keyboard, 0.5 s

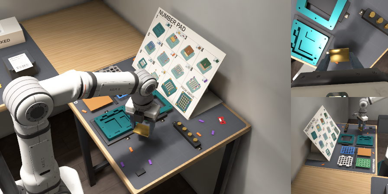R -10 913 803, -1 100 3, 93 2 -38, 60. Camera 985, 0 69 73, 100 0 0

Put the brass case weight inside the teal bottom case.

> a94 f5 w56 i2 e23 x11
